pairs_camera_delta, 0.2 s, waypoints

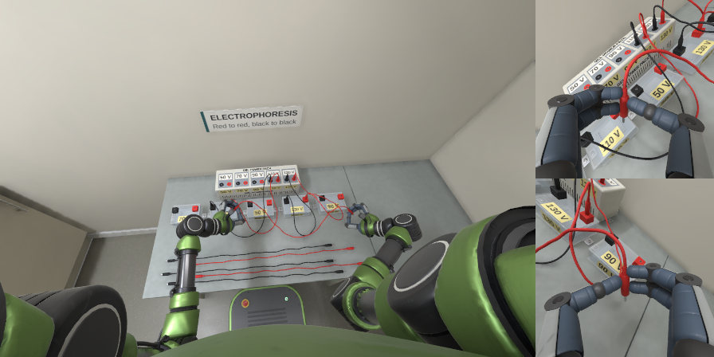R 366 144 900, -35 -37 86, 64 -77 -7, 6, tips 0 -12 128, 12 11 131, -12 12 130. L -130 122 865, 35 -41 84, 73 69 3, 5, tips 0 11 127, 12 -11 131, -12 -12 131. Base. Camera 1781, 0 -55 -84

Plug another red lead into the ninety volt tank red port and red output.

R: position x=+1 y=-28 z=+10 rotation rx=+5.4 ry=-4.7 rz=+9.7 grip=-6 thumb thumb_x=+0 thumb_y=+3 thumb_z=-1 index index_x=+0 index_y=-3 index_z=-1 middle middle_x=+0 middle_y=-3 middle_z=-1 | L: position x=+30 y=-45 z=+12 rotation rx=+6.2 ry=+5.5 rz=-8.4 grip=-5 thumb thumb_x=+0 thumb_y=-4 thumb_z=-2 index index_x=+0 index_y=+3 index_z=-1 middle middle_x=+0 middle_y=+3 middle_z=-1
